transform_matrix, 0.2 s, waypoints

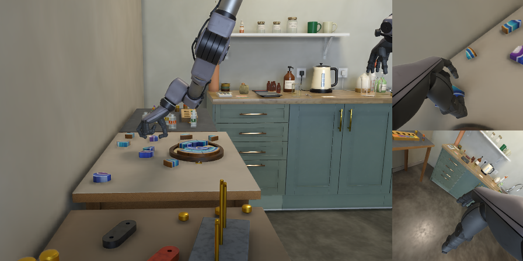R 344 -357 303, 0 0 -100, 100 0 0, 96, tips 15 -12 123, 26 105 124, 5 106 125, -16 106 122, -40 102 103. L 250 566 44, 0 0 -100, 4 -100 0, 27, tips 15 -17 108, 24 -76 110, 5 -43 74, -11 -40 66, -27 -38 59. Base. Camera -1192 473 375, 98 -5 -20, -5 -100 0
right matrix: -0.001 1.000 0.000 0.344 1.000 0.001 0.000 -0.357 0.000 0.000 -1.000 0.303; gripper: 0.096; thumb: 0.015 -0.012 0.123; index: 0.026 0.105 0.124; middle: 0.005 0.106 0.125; ring: -0.016 0.106 0.122; little: -0.040 0.102 0.103
left matrix: 0.999 0.040 0.002 0.250 0.040 -0.999 -0.003 0.566 0.002 0.003 -1.000 0.044; gripper: 0.027; thumb: 0.015 -0.017 0.108; index: 0.024 -0.076 0.110; middle: 0.005 -0.043 0.074; ring: -0.011 -0.040 0.066; little: -0.027 -0.038 0.059
base: 0.000 0.000 0.000

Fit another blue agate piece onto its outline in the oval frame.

right matrix: -0.001 1.000 0.000 0.344 1.000 0.001 0.000 -0.358 0.000 0.000 -1.000 0.303
left matrix: 0.982 0.187 -0.006 0.274 0.187 -0.982 -0.003 0.604 -0.007 0.002 -1.000 0.044; gripper: 0.028; thumb: 0.016 -0.018 0.108; index: 0.023 -0.076 0.110; ring: -0.011 -0.041 0.066
